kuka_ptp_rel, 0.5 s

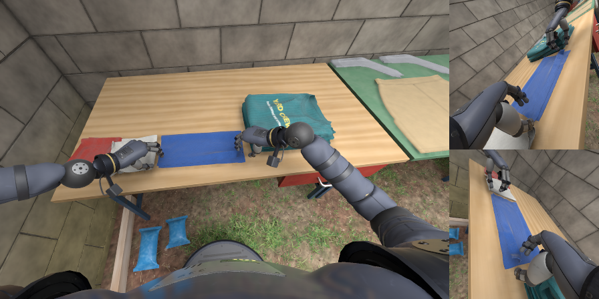R joints 19 39 -31 118 52 -61 -8, 477 -114 843, 12 15 -98, 62 76 20, 34, tips 15 22 124, 23 72 126, 6 71 125, -10 40 66, -21 39 60. L joints 98 71 -138 120 135 11 -59, 465 214 845, 28 -26 -92, -68 62 -38, 34, tips 15 -22 124, 23 -71 125, 6 -71 125, -10 -40 66, -21 -39 59. Torso joints 670. Base. Head -5 55. Camera 122 -6 1371, 57 -5 -82, -9 -100 0

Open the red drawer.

R: PTP_REL {A1 0.32, A2 0.80, A3 0.79, A4 1.40, A5 0.96, A6 -0.79, A7 0.78}
R: GRIP(34.5)
L: PTP_REL {A1 -1.84, A2 3.25, A3 3.40, A4 1.07, A5 -3.78, A6 -1.52, A7 1.82}
